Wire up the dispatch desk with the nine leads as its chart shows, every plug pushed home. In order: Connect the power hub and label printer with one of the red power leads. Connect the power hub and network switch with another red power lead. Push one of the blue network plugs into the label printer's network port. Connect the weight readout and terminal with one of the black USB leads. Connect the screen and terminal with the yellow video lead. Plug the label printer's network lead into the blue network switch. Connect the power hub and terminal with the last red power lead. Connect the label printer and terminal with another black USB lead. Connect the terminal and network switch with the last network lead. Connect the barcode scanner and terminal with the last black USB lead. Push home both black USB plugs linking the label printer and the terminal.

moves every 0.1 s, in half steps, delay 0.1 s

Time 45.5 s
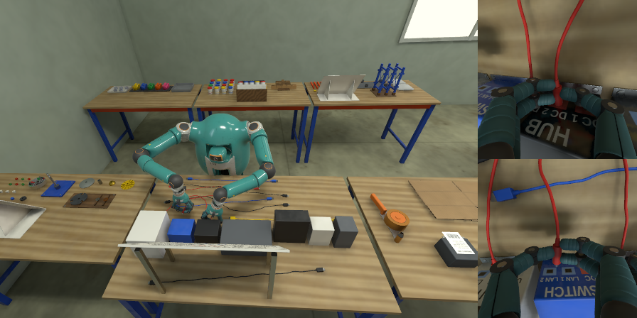C539 R403764460500600495600500492005t500488628i512511629m488510630e345698510 L440771446466594497593532480004t500511629i512490631m488490630e524714485

L499500502
L499500502
hold
Lt500480485i500518489m500518489
Lt500483488i500515491m500515491
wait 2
Lt500485490i500513492m500513492
L499500502500502500500t500493495i500505496m500505496
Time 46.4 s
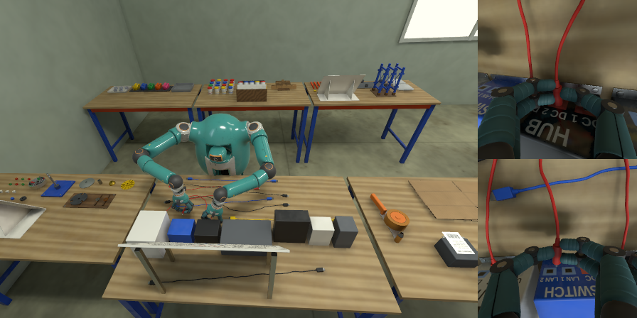C539 R403764460500600496600500492005t500488628i512511629m488510630e345698510 L440771446466594497592533480005t500512629i512490631m488490631e524714485

Lt500503499i500496499m500496499
Lt500507501i500493500m500493500
Lt500507501i500493500m500492500
R502500501 L502498501t500506501
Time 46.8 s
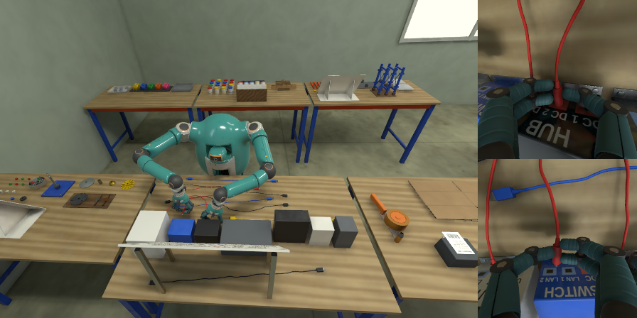C539 R403764460500600496600500492005t500488628i512511629m488510630e345698510 L440771446466594498592533480016t500518629i512484631m488484630e524714485

R509500497 L506490502t500502500i500498500m500498500
R519502493 L510478507
R528502490 L521464526499500497500t500499500e532474499
R534502489 L532456545499500494500e545466501
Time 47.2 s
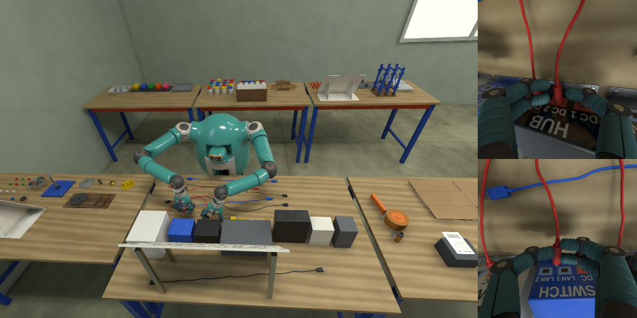C539 R407764459500600496600500492005t500488629i512511629m488510630e348699507 L442767449467594497593532479020t500520629i512482631m488482630e528712485

R537502488 L538460552499498490500t500499500
R537502488 L537468549501498484500
R536506486 L536474540501498477500
R532512485e532502481 L534476532499498473500
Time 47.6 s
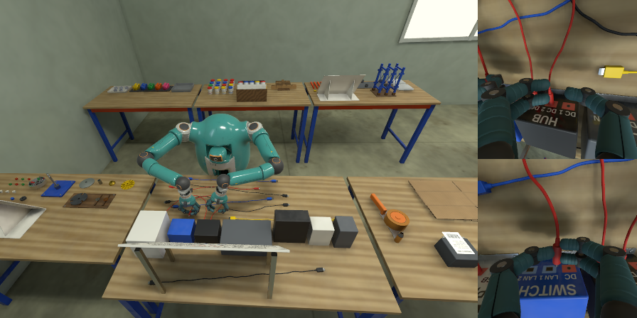C539 R415765456500600496600500492005t500488629i512511629m488510630e354701503 L451759459478598496596521481020t500519629i512482631m488482630e534705485

R522520486 L533478527499498473500
R509522487 L531480523499498476500
R502518489 L522486517501498481500
R500514493 L516488513502500487500
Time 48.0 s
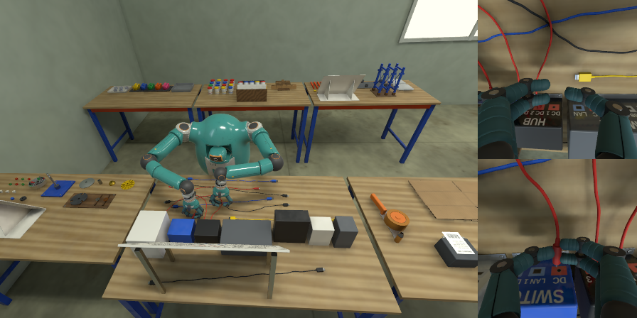C539 R418769453500600496600500492005t500488629i512511629m488510630e358702501 L458755464495600495598503482019t500519629i512482631m488482630e533699485

R499510497 L507494507501500491500
L503498502
hold
R500500500
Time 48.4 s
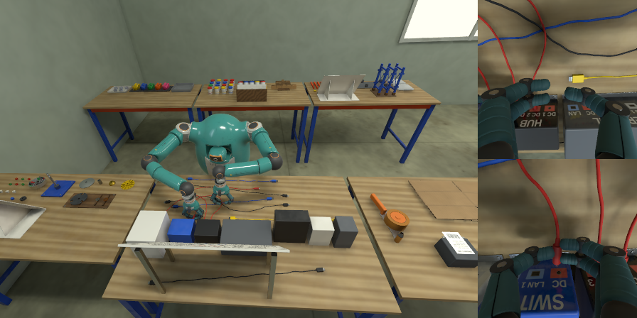C539 R418770453500600496600500492005t500488629i512511629m488510630e358703501 L459755465499600495598500482019t500519629i512482631m488482630e532697484

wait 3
R501502496500496500500
R499504490500490500500
R500504486502488501500
R500504486501490503500
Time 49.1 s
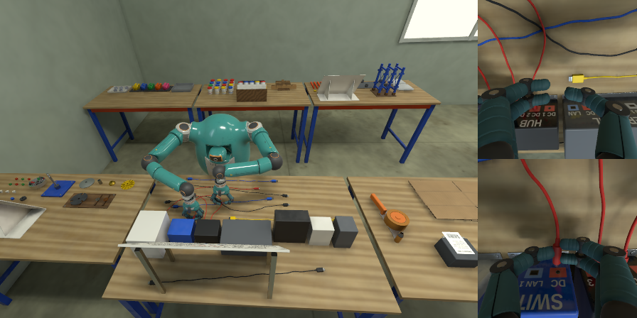C539 R418771451500600496600500498005t500488629i512511629m488510630e359704500 L459755465499600495598500482019t500519629i512482631m488482630e532697484

R501502488
R498500492
R499498494
R501500496
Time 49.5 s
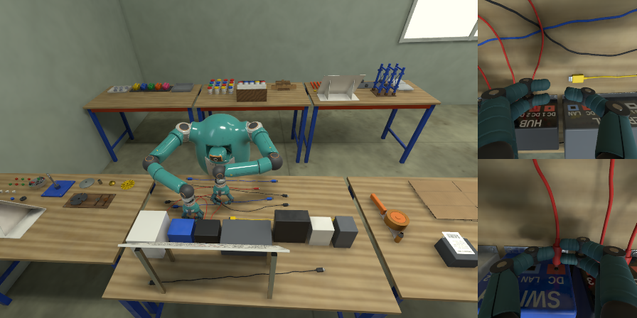C539 R418771449499600496600501500005t500488629i512511629m488510630e361704499 L459755465499600495598500482019t500519629i512482631m488482630e532697484

R502500494
R500500493
R499500494
R499500494
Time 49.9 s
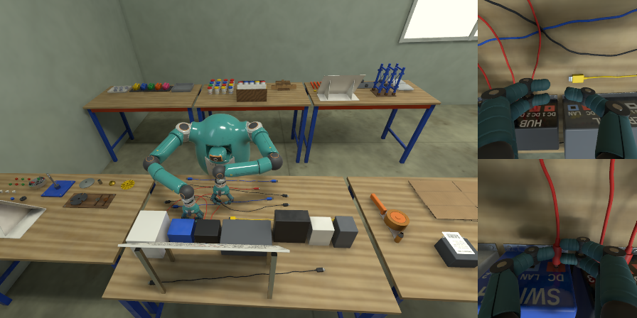C539 R418771448499600496600501500005t500488629i512511629m488510630e361704499 L459755465499600495598500482019t500519629i512482631m488482630e532697484

R499500494t500516490i500485490m500485491
Rt500518488i500483489m500484490
Rt500520485i500481487m500482488
Rt500520486
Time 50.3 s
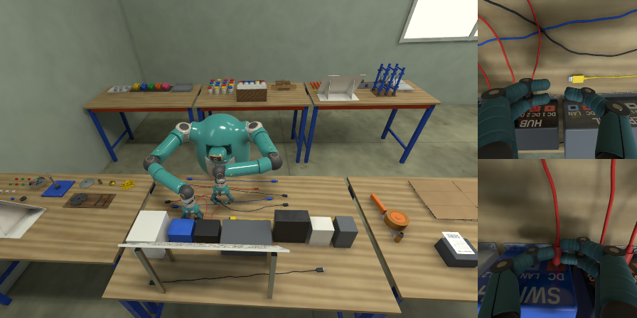C539 R418771448499600496600501501005t500488628i512511629m488510629e362704499 L459755465499600495598500482019t500519629i512482631m488482630e532697484

hold
hold
R498500492
R499500490
R499500487
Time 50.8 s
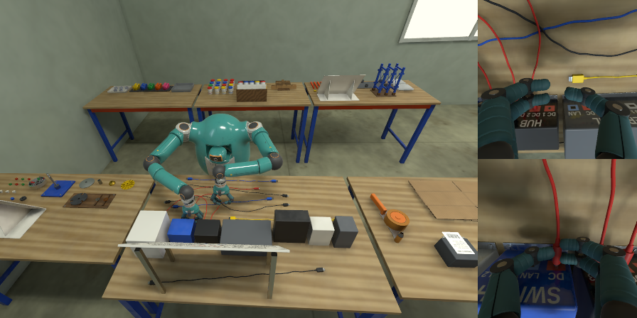C539 R418771447499600496600501500005t500488628i512511629m488510629e362704499 L459754465499600495598500482019t500519629i512482631m488482630e532697484

R497500486
R497500486
R498500484498500499500
R498500482
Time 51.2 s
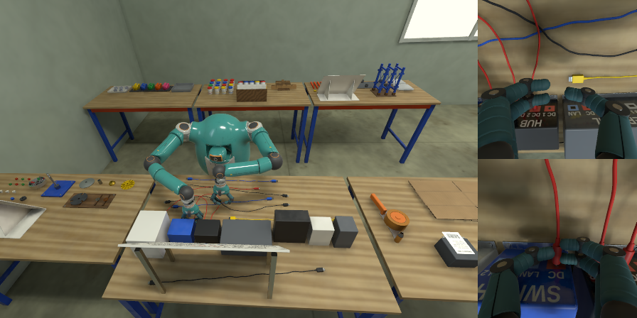C539 R418771447499600496600501501005t500488628i512511629m488510629e362704499 L459754465499600495598500482019t500519629i512482631m488482630e532697484

R498500482
R498500484
R498500484500500500500
hold
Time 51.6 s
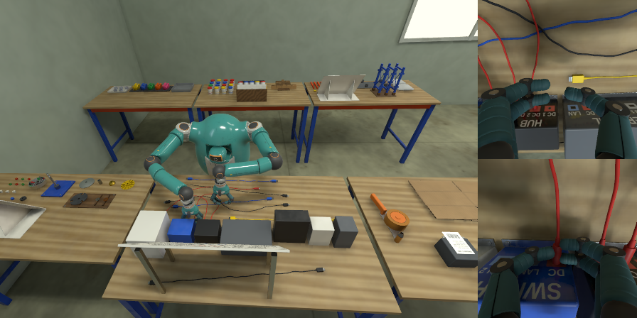C539 R417771446499600496600501501005t500488628i512511629m488510629e363704499 L459754465499600495598500482019t500519629i512482631m488482630e532697484

Rt500520484i500483489m500483489
R498500492
R499500497
R500500500
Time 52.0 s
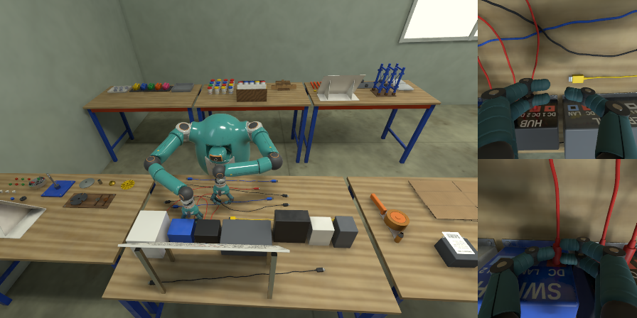C539 R417771446499600495600501501005t500488628i512511629m488510629e362704499 L459755465499600495598500482019t500519629i512482631m488482630e532697484

R501500503
hold
Rt500519486i500484490
Rt500516489i500486492m500486492
Rt500515489i500487492
Rt500517487i500485491m500485490
Rt500519486i500483490m500483489
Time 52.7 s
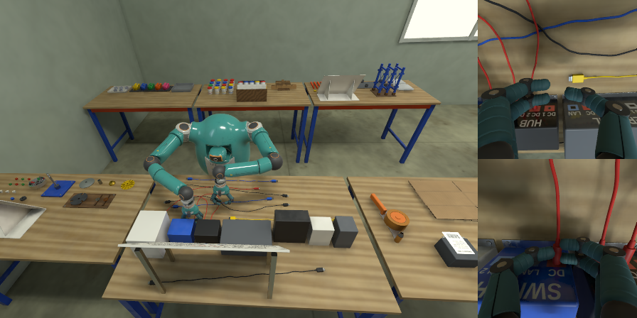C539 R417771446500600496600501501005t500489628i512511629m488510630e362704499 L459755464499600495598500482019t500519629i512482631m488482630e532697484

Rt500520484i500483489m500482488 L500500500
hold
Rt500516489i500486492m500486491
R501500503500498500500t500506497i500495498m500495498
Rt500499500i500501500m500501500
Rt500498500i500502500m500502500
Rt500497499i500503499m500503499 L500500500
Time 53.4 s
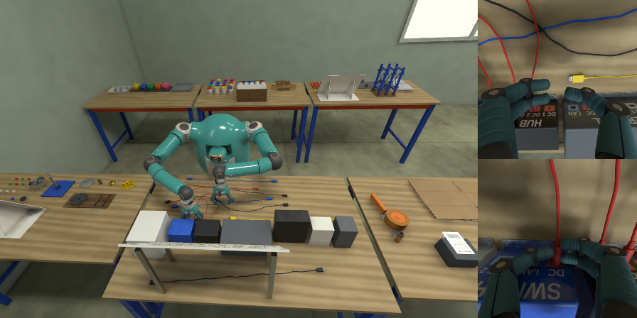C539 R417771446500600496600500502009t500486629i512513630m488512630e362704499 L459755464499600495598500482019t500519629i512482631m488482630e532697484

R500500500t500497499i500503499m500504499
R498498499t500496500i500504500m500505500
R499490502t500497501i500503501m500504501
R501478510
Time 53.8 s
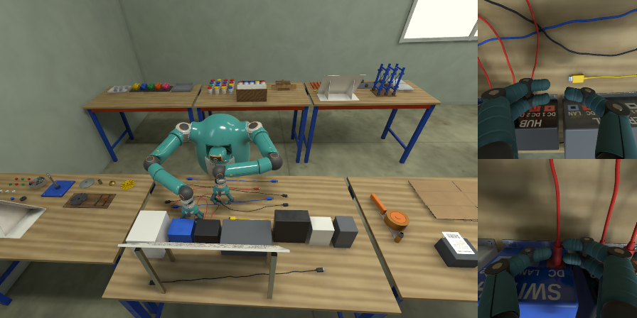C539 R417771447500600496600501502017t500482629i512516630m488516630e362704499 L459755464499600495598500482019t500519629i512482631m488482630e532698484

R503460531
R500450550
R487454563e456466523
R472464568
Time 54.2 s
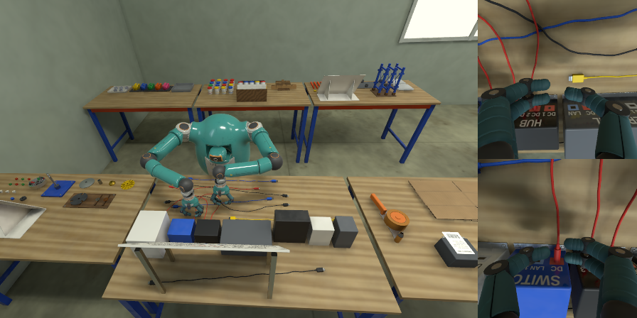C539 R416760458500600495600501502019t500481629i512517630m488517630e355698502 L459755464499600495598500482019t500519629i512482631m488482630e532697484

R461470558
R459474547500502500500
R465480534
R473486526
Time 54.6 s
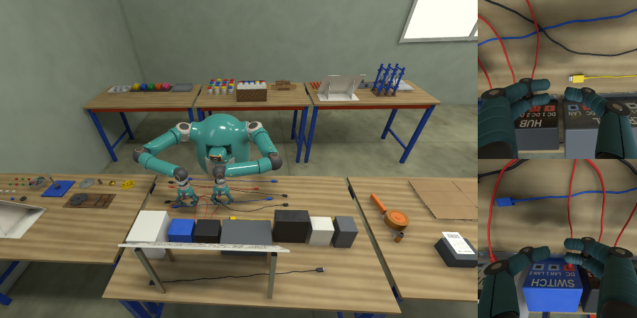C539 R408755468500600494600500501019t500481629i512517630m488517630e345694510 L459755464499600495598500482019t500519629i512482631m488482630e532697484

R486492514
hold
hold
hold
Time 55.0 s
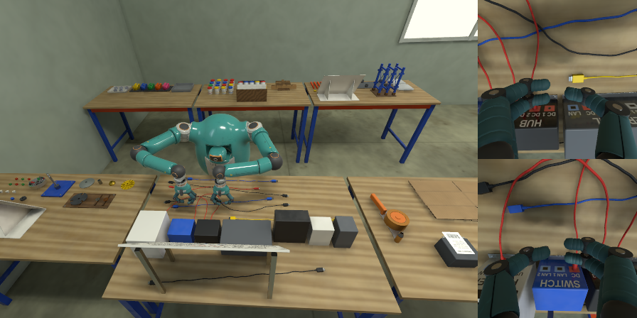C539 R407755469500600495600500501019t500481629i512517630m488517630e343693511 L459755464499600495598500482019t500519629i512482631m488482630e532698484

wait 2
Lt500506506i500494506m500494506
Lt500523516i500477516m500477516
Lt500542517i500457517m500457517
Lt500543510i500453509m500453509
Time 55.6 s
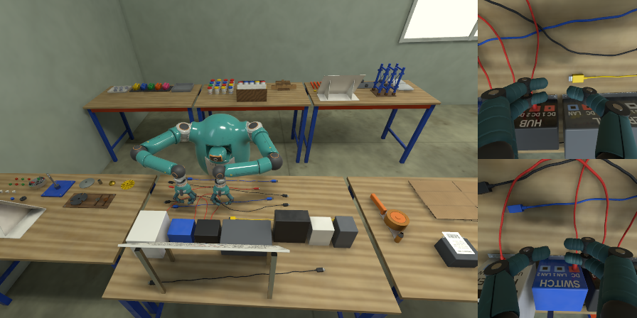C539 R407755469500600495600500501019t500481629i512517630m488517630e343693511 L459755464499600495598500482048t500533642i512468643m488468643e532697484

Lt500533500i500468500
Lt500518497i500484497m500484497
hold
hold
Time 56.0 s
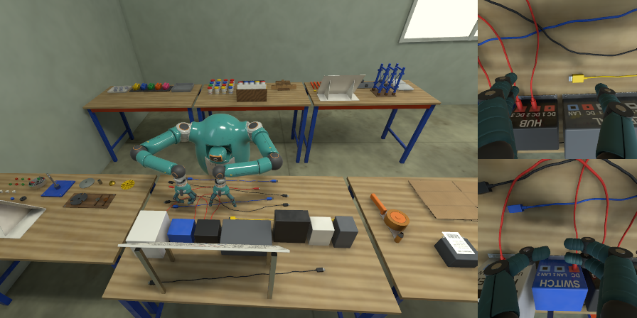C539 R407755469500600495600500501019t500481629i512517630m488517630e343693511 L459755464499600495598500482126t500573646i512428647m488428647e532697484

Rt500500501i500501501 Lm500499500
Rt500494507i500507507m500507507
Rt500477516i500524516m500524516
Rt500459516i500543516m500543516
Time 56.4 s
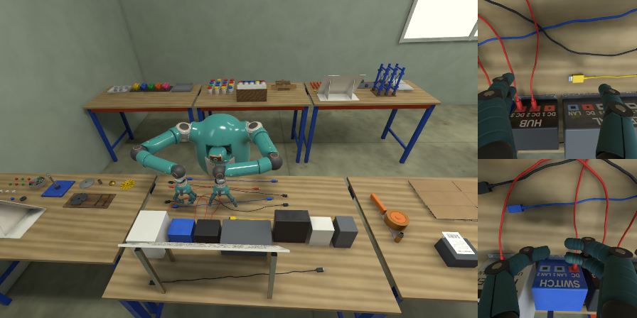C539 R407755469500600495600500501035t500473638i512526639m488526639e343693511 L459755464499600495598500482126t500575645i512426647m488426647e532697484

Rt500455509i500547508m500547508
Rt500466501
Ri500516498m500516498
Rt500493498
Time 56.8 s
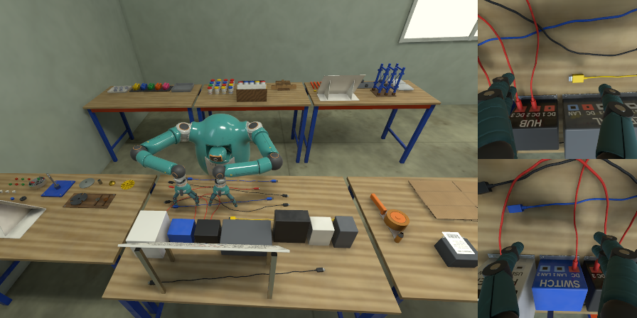C539 R407755469500600495600500501125t500428647i512571648m488570647e343693511 L459755464499600495598500482126t500575645i512426647m488426647e532697484

Rt500498499
Rt500504500i500496500m500496500 L502500501t500495500i500504500m500504500
R497502501498506499500t500512500i500488500m500488500 L511500502500494500500t500487500i500512500m500512500
R493502503498512499500m500489500 L522500503500488500500t500488500i500512500m500511500
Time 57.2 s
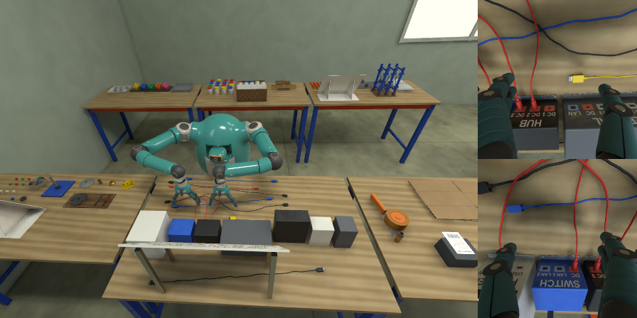C539 R407755469500600495600500500125t500428646i512571647m488570647e343693511 L459755465499600495598500482126t500572646i512429647m488429647e533697485

R492500504500518500500t500509499i500490499m500490499 L533498505500484500500t500490500i500511500m500510500
R491500506500524500500t500507499i500490499m500490499 L542498506500480500500t500493500i500511500m500511500
R489502505498526499500t500506500i500489500m500489500 L546498507502478501500t500495500i500511500m500511500
R489502505497526501500t500506500i500488500m500488500 L546498507502478501500t500495500i500511500m500510500
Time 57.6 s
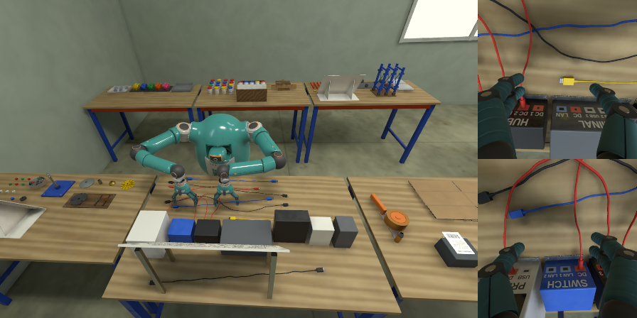C539 R405755470499600494599500485098t500441646i512556647m488555646e341693513 L467754465500600495600500496097t500558646i512445647m488444647e541697487

R490502508497526501500t500507500i500488500m500488500 L544498506500478500500t500494500i500511500m500511500
R490502508497526501500t500508500i500488500m500488500 L544500506500478500500t500493500i500511500m500511500e538490518
R488502507500524500500t500508500i500488500m500488500 L546500507500476500500t500492500i500511500m500511500
R488502507500524500500t500508500i500488500m500488500 L546498507500476500500t500491500i500511500m500511500
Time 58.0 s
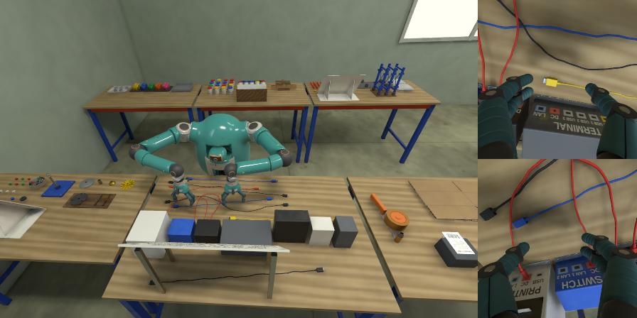C539 R402755471498600493593499464072t500450646i512540647m488539647e339693515 L478754467500600495599501515074t500550646i512460647m488459647e550696491

R489502505499526502500t500509500i500488500m500488500 L546498507500478500500t500491500i500512500m500512500
R491500506497526501500t500509500i500488500m500488500 L544496506500478500500t500491500i500512500m500512500
R491502506497524501500t500510500i500488500m500488500 L544498506500478500500t500492500i500513500m500513500
R488502507499524502500t500512500i500495500m500495500 L544498506500478500500t500489499i500506499m500506499
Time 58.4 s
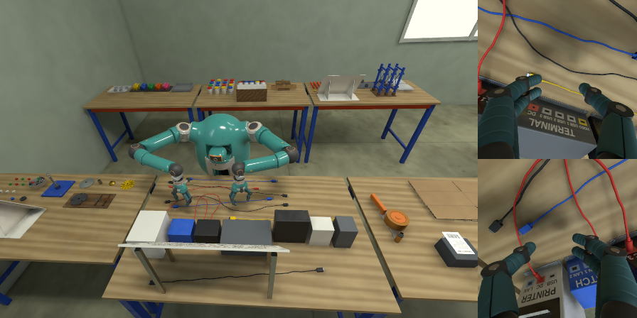C539 R400756473496600492586499449050t500460646i512527647m488527647e338693516 L487753468501600495595501530052t500540646i512472647m488471647e558695496

R488502507499526502500t500512500i500494500m500495500e497492505 L544498506500478500500t500488499i500506499m500506499
R489502505497526501500t500513500m500497500 L546498507500478500500t500488500i500503500m500504500
R491502506497526501500t500504499i500496499m500496499 L546498507500476500500t500495500i500501500m500501500
R490502508500524500500t500516494i500486495m500486495 L544498506500476500500t500491498i500509498m500509498
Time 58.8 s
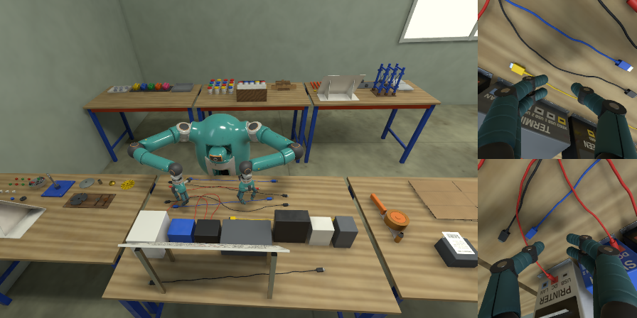C539 R398756474494599492573499431028t500475646i512520647m488520646e337692517 L498753469502600494588501548031t500526645i512479647m488478647e566693502

R489500505499524502500t500504499i500498499m500498499 L544500506500478500500t500497500i500501500m500502500
R489502505499526502500t500515495i500491497m500491497 L546500507500478500500t500491497i500506498m500507498
R491502506499526502500t500497503i500506503m500506503 L546498507500478500500t500480492i500514495m500515495
R491502506499526502500i500506502 L544496506500478500500t500500501i500497501m500497501
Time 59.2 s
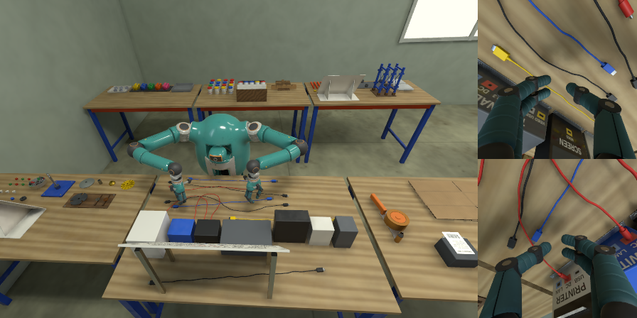C539 R396757475492599492560499420010t500486642i512513644m488513644e336692518 L507753470502600495580501560018t500519643i512484645m488484645e573692509

R489502505499524502500 L544498506500478500500
R489502505499524502500 L546498507500478500500
R492502504499526502500 L546498507500478500500
R494504506499526502500 L544498506500476500500
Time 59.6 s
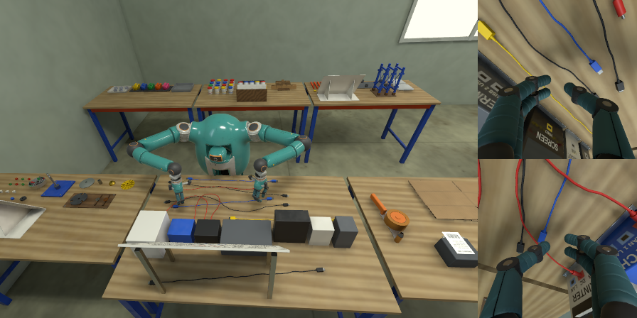C539 R393757477489599493542498409022t500480646i512520646m488519647e335692519 L518752472503600495567502574024t500521645i512480647m488480647e579689516

R494504506499524502500 L544498506500478500500
R492504504499524502500 L544498506500478500500
R492504504499526502500 L546498507500478500500
R489508505499526502500 L546498507500478500500
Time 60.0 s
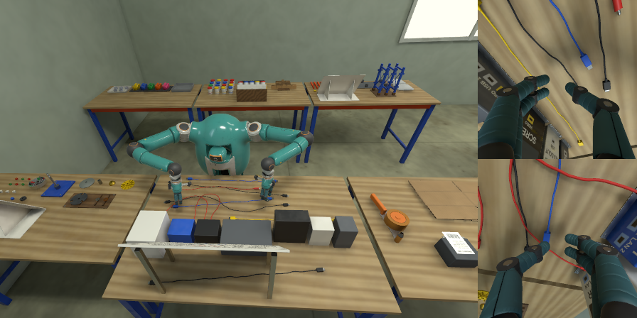C539 R392758478487599495524498403023t500480646i512520646m488519647e335693519 L528752473504600496553502584024t500521645i512480647m488480647e583687523

R478520512500522500500 L544498506500476500500
R469532518500518500500e481504521 L544498506500476500500
R472534517499514502500 L544498506500478500500
R481528511499512502500 L546498507498478499500
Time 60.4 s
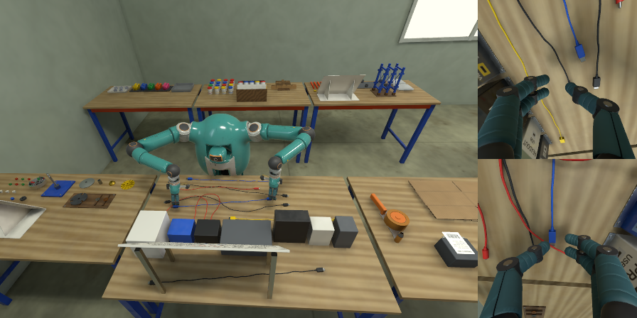C539 R386764481486599496510498400023t500480646i512520646m488519647e332694523 L537752474504600496538502593024t500521645i512480647m488480647e586685530

R488518507 L547498505498478499500
R495510504500504500500 L544498506500478500500
L542498506500478500500
R500502500 L540498505500480500500
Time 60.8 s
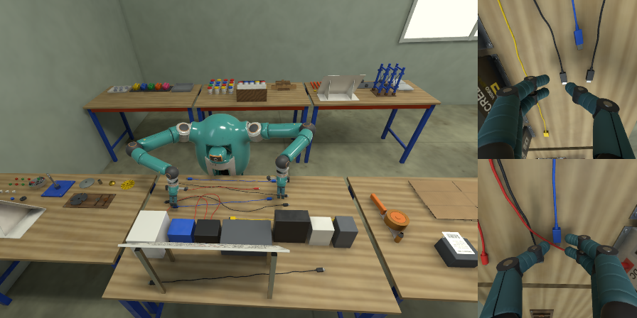C539 R385766482485599497506498400023t500480646i512520646m488519647e331695524 L546751475505600497524502597024t500521645i512480647m488480647e589682537

L534498503500484500500
L527500503501488498500
L515500503501492498500
hold
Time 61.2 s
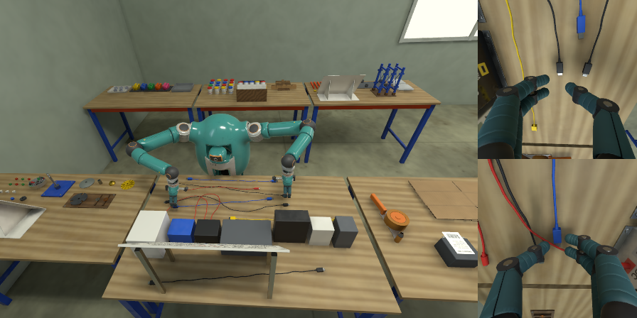C539 R385766482485599497506498400023t500480646i512520646m488519647e331695524 L553751476506600497512502599024t500521645i512480647m488480647e589680540

hold
L500500500
hold
R500508500
R500518500502498501500
R500526500
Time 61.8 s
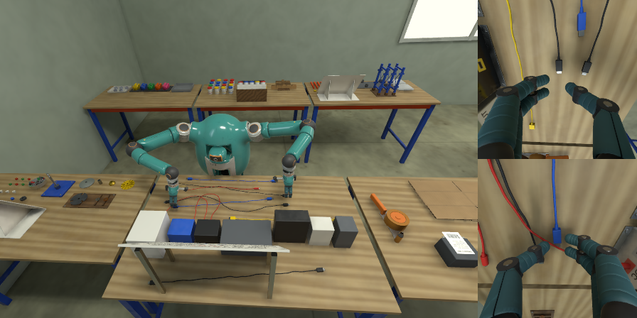C539 R385768482485599497506498400023t500480646i512520646m488519647e331696523 L553751476506600497512502599024t500521645i512480647m488480647e589680540

R499530497
R498530499
R500524500
R500514500
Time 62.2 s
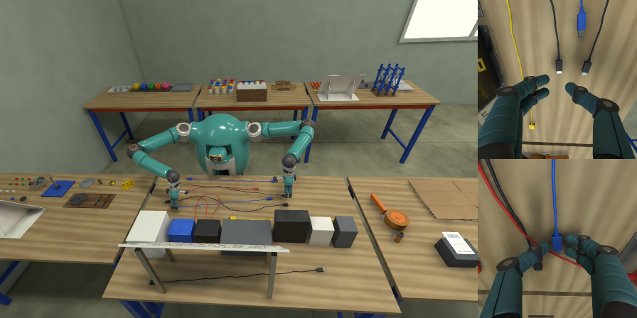C539 R385774482485599498506499400023t500480646i512520646m488519647e332699522 L553751476506600497512502599024t500521645i512480647m488480647e589680540

R500508500
hold
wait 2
R502502501t500505500i500496501m500494500
R503500502
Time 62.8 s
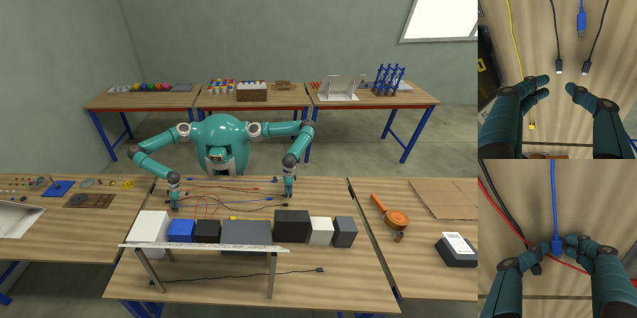C539 R385775481485599497506498400022t500480646i512519646m488519647e332700522 L553751476506600497512502599024t500521645i512480647m488480647e589680540

Rt500506500m500494500
Rt500501500m500499500
Rt500512495i500490497m500490496
Rt500523488i500482492m500482491
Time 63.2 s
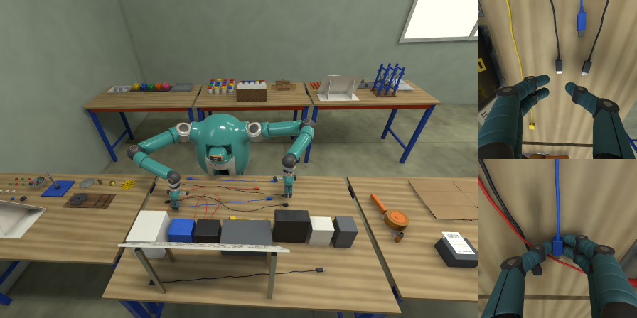C539 R385775481485599497506498400012t500485645i512516647m488514647e332700522 L553751476506600498512502599024t500521645i512480647m488480647e589680540

R499496502t500525486i500481491m500480490
R502490501t500518491i500486494m500485493
R507484500t500515493i500489495m500487495
R512484501t500516493i500488495
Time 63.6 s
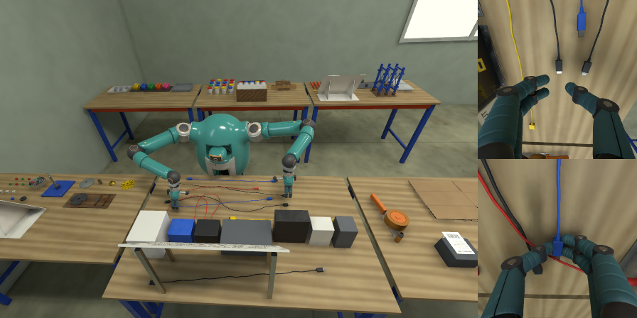C539 R386773482485599498506499400010t500487644i512515646m488513646e332699522 L553751476506600497512502599024t500521645i512480647m488480647e589680540

R514482500t500516492i500487495m500486494
R517482499t500517492m500485494
R517482499
R514478500
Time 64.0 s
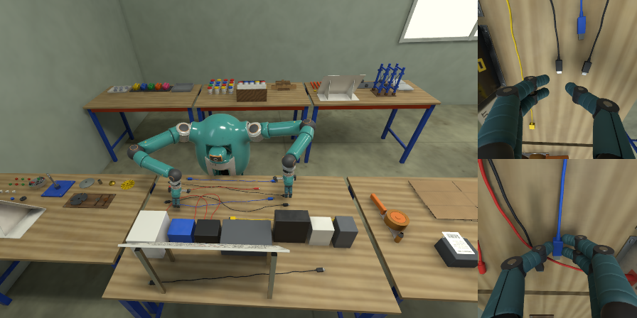C539 R389769482485599498506498400010t500487645i512515646m488513646e334698520 L553751476506600497512502599024t500521645i512480647m488480647e589680540

R506470499500496500500
R494464494500492500500
R486470488500480500500
R479478484500470500500
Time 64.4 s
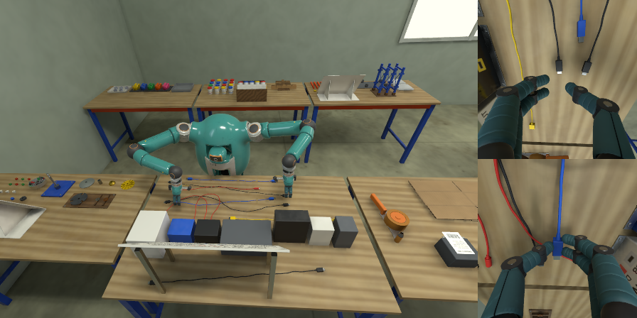C539 R389763480485599496514498401010t500487645i512515646m488513646e333694521 L553751476506600497512502599024t500521645i512480647m488480647e589680540

R472484481500466500500e488480518
R469488477500464500500
R474492481500462500500
R480498487501464498500
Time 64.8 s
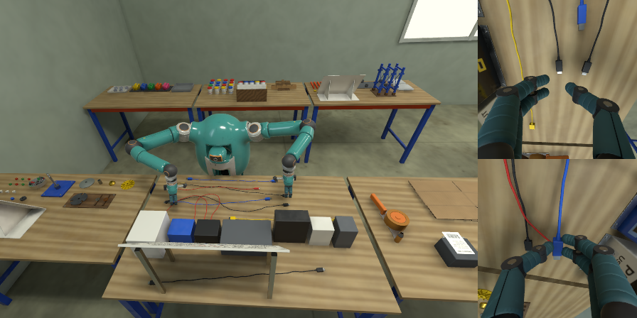C539 R383760477486599493537498407010t500487645i512515646m488513646e331691525 L553751476506600497512502599024t500521645i512480647m488480647e589680540

R479500488500464500500
R477500487500464500500
R477500484500464500500
R477502484500464500500
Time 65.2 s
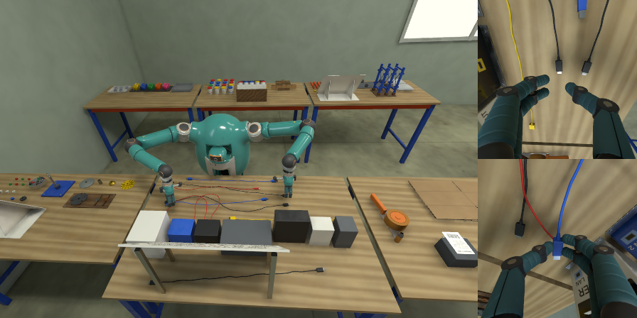C539 R379760474489599490561498421010t500487645i512515646m488513646e328691528 L553751476506600497512502599024t500521645i512480647m488480647e589680540

R476502486500464500500
R476502486500464500500t500516493
R477500484500464500500
R477500484500464500500
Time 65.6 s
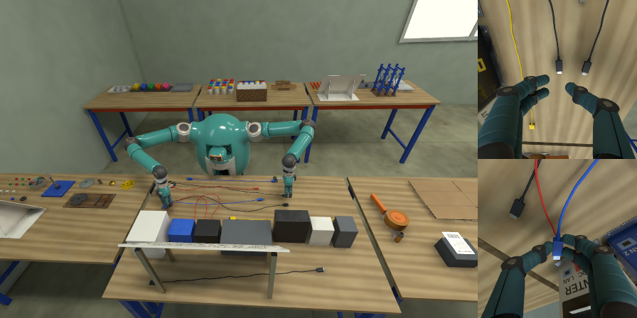C539 R374760470492599487580498440010t500487645i512515646m488513646e326691532 L553751476506600497512502599024t500521645i512480647m488480647e589680540

R478502486500464500500
R479502488500464500500
R480502487500464500500
R481504485500464500500
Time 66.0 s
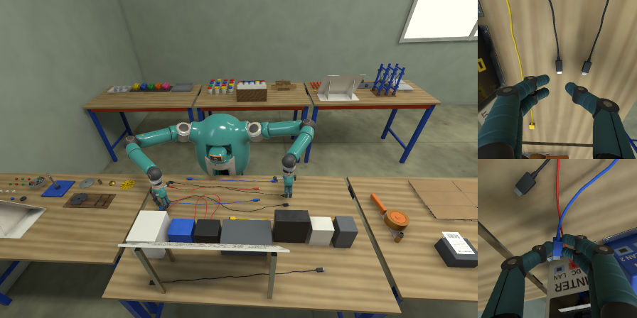C539 R369760467496599485593498464010t500487645i512515646m488513646e325691534 L553751476506600497512502599024t500521645i512480647m488480647e589680540

R476512479500468500500
R469518470500472500500e502502497
R471522468500478500500
R478520471500484500500
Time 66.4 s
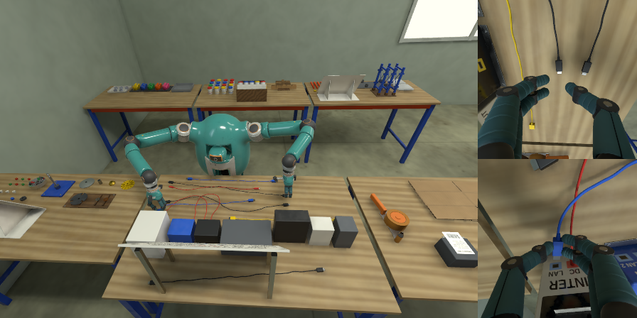C539 R363763462499599485599498486010t500487645i512515646m488513646e325692534 L553751476506600497512502599024t500521645i512480647m488480647e589680540

R488516482500490500500
R493508488
hold
hold
